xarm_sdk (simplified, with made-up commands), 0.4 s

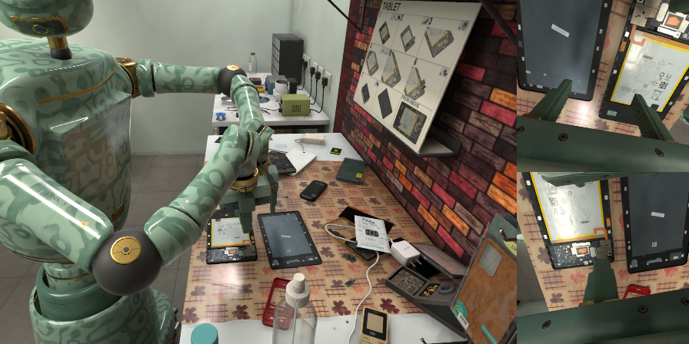R 507 -49 82, 5 6 -100, 93 36 7, 0. L 511 65 51, 0 1 -100, -96 -27 0, 83. Base. Camera 606 -631 553, -11 87 -48, 99 13 1
right.set_servo_cartesian([506.8, -49.3, 82.2, 176.0, -2.2, 111.3])
right.set_gripper_position(0)
left.set_servo_cartesian([511.2, 64.9, 51.0, -179.8, 0.4, -74.2])
left.set_gripper_position(639)
base.move(0.0, 0.0, 0.0)

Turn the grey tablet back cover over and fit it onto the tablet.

right.set_servo_cartesian([478.7, -63.8, 190.4, 153.7, -7.7, 148.7])
left.set_servo_cartesian([593.3, 29.4, 55.1, -179.5, 0.1, -73.1])
left.set_gripper_position(712)
